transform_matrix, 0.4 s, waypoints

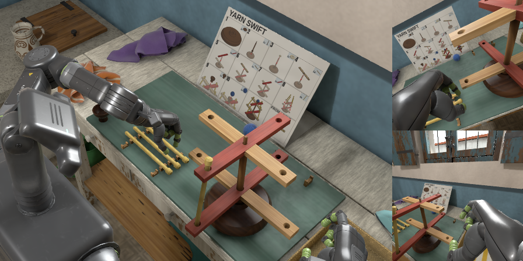R 384 -387 325, 13 69 -71, 94 14 31, 33, tips 15 13 110, 15 80 110, 7 43 74, -10 40 66, -21 39 60. L 420 81 178, -2 -25 -97, -100 -5 3, 10, tips 15 -29 125, 15 -64 125, 6 -43 74, -10 -41 66, -21 -39 59. Base. Camera -108 -576 1119, 48 50 -72, 73 -69 0
right matrix: -0.314 0.940 0.130 0.384 0.705 0.140 0.695 -0.387 0.635 0.310 -0.707 0.325; gripper: 0.033; thumb: 0.015 0.013 0.110; index: 0.015 0.080 0.110; middle: 0.007 0.043 0.074; ring: -0.010 0.040 0.066; little: -0.021 0.039 0.060
left matrix: 0.056 -0.998 -0.019 0.420 -0.967 -0.049 -0.249 0.081 0.248 0.033 -0.968 0.178; gripper: 0.010; thumb: 0.015 -0.029 0.125; index: 0.015 -0.064 0.125; middle: 0.006 -0.043 0.074; ring: -0.010 -0.041 0.066; little: -0.021 -0.039 0.059
base: 0.000 0.000 0.000

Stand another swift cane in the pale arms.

right matrix: -0.314 0.941 0.129 0.384 0.705 0.140 0.695 -0.387 0.636 0.310 -0.707 0.325; index: 0.016 0.081 0.111; middle: 0.007 0.044 0.073
left matrix: -0.022 -1.000 0.001 0.436 -0.990 0.022 0.140 0.123 -0.140 0.002 -0.990 0.066; little: -0.021 -0.039 0.060
